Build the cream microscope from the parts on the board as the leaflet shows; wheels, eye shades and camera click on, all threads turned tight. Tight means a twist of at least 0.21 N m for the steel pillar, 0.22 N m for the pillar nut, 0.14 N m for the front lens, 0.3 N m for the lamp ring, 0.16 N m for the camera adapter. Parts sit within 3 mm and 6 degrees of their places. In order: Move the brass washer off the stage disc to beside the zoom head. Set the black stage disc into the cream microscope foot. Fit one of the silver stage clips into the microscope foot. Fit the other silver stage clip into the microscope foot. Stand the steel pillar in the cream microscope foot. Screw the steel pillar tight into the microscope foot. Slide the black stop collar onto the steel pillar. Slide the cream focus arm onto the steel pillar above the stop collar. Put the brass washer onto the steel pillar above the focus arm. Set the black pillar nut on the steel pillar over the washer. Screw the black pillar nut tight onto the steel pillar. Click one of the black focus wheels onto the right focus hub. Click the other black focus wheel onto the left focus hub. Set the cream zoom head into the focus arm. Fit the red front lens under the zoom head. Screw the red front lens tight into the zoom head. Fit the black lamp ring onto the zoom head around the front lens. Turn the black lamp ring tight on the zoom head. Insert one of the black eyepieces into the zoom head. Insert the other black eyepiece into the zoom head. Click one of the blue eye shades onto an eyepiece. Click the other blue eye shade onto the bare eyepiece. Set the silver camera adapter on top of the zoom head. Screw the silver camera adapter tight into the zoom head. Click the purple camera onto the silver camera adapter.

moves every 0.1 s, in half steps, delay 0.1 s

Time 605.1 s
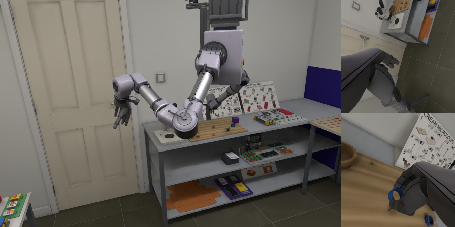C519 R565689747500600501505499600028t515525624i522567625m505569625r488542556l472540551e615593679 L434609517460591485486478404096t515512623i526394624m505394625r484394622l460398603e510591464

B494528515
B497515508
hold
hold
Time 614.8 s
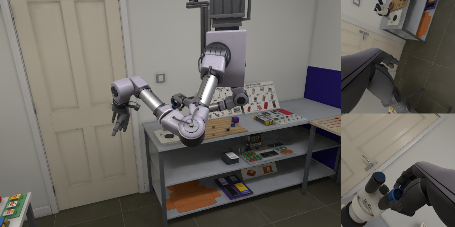C519 R499640694475568569447431549032t515523624i522568625m505570625r488543556l472541551e604614635 L435609505461591483489478403096t515512623i526394624m505394625r484394622l460398603e513591455

Rt500500499i500501500
R502500498m500501500
R504492491t500496500i500504500m500504500
R506482481t500492500i501509500m500509500r500498504l500498504
R510472471t500490500i501511500m500510500r500497506l501497505
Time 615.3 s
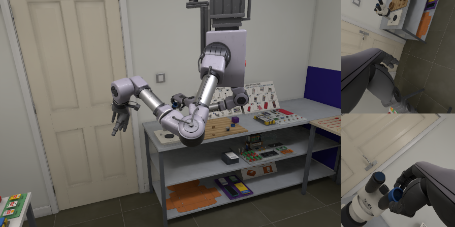C519 R500638693475568569447431549037t515520624i523571625m505573625r488543556l472540551e605614633 L435609505461591483489478403096t515512623i526394624m505394625r484394622l460398603e513591455

R513468468t500494500i501507500m500506500r500497507l501498506
R512472472t500498500i500502500m500501500r500499506l500499505
R506478479r500500504
R502488488t500501500r500500503
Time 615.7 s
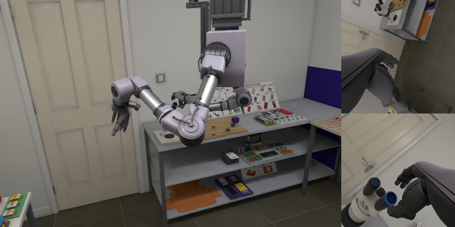C519 R502632687475568568447431550052t515513624i523580625m505581625r489540564l473538558e608613626 L435609505461591483489478403096t515512623i526394624m505394625r484394622l460398603e513591455

Rm500499500l500500501
hold
hold
B498496500
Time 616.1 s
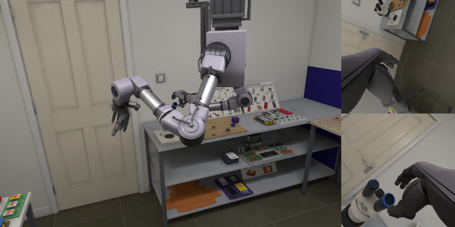C519 R503631686475568568447431550051t515514624i523579625m505579625r489540566l473538559e608613626 L435609505461591483489478403096t515512623i526394624m505394625r484394622l460398603e513591455

B493487499
B486473499
B480462499
B477455498
